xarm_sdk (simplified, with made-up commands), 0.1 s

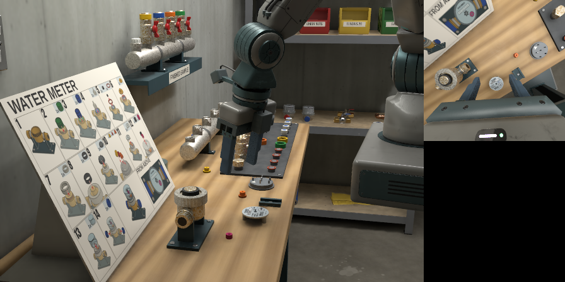R 363 337 102, 18 -7 -98, -34 -94 0, 66. Camera 54 1193 401, 38 -89 -27, -92 -39 -1
arm.set_servo_cartesian([362.6, 337.4, 102.0, 179.9, -11.0, -19.7])
arm.set_gripper_position(507)

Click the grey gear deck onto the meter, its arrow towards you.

arm.set_servo_cartesian([352.9, 277.5, 96.0, 179.7, -6.9, -28.6])
